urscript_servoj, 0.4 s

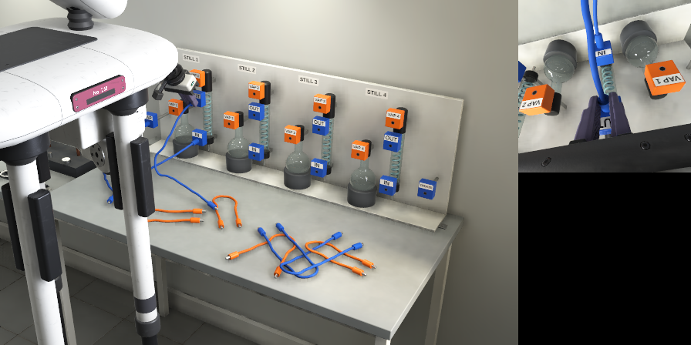R joints -74 85 76 99 -76 -72 -25, 826 214 246, 57 -5 -82, 1 100 -5, 14. Torso joints 678. Base. Camera -820 -1004 999, 77 45 -44, 51 -86 1
servoj([-1.2929, 1.4877, 1.3203, 1.7353, -1.3265, -1.2652, -0.4304])
rq_move(223)
set_torso([0.678])
set_base([0.000, 0.000, 0.0000])

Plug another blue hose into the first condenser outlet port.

servoj([-1.2736, 1.4899, 1.3362, 1.7275, -1.2681, -1.2334, -0.4371])
rq_move(255)
